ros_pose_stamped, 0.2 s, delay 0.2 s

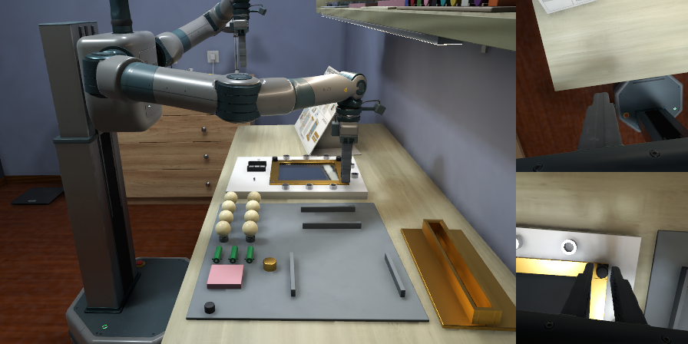R 736 -240 49, 0 0 -100, -9 -100 0, 27. L 402 339 301, 0 0 -100, 0 -100 0, 0. Base. Camera 557 -1406 512, -6 93 -36, 100 5 -3
right_pose: {position: {x: 0.7359, y: -0.2400, z: 0.0488}, orientation: {x: 0.999, y: -0.044, z: -0.001, w: 0.000}}
right_gripper: {position: 0.0269}
left_pose: {position: {x: 0.4025, y: 0.3393, z: 0.3014}, orientation: {x: 1.000, y: 0.002, z: 0.002, w: 0.002}}
left_gripper: {position: 0.0000}
base: {forward: 0.0000, left: 0.0000, turn_left: 0.000}

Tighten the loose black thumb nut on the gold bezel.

right_pose: {position: {x: 0.7355, y: -0.2397, z: 0.0488}, orientation: {x: 0.976, y: 0.217, z: -0.002, w: 0.001}}
right_gripper: {position: 0.0109}
left_pose: {position: {x: 0.4025, y: 0.3395, z: 0.3012}, orientation: {x: 1.000, y: 0.002, z: 0.001, w: 0.001}}
left_gripper: {position: 0.0002}
base: {forward: 0.0000, left: -0.0001, turn_left: 0.000}
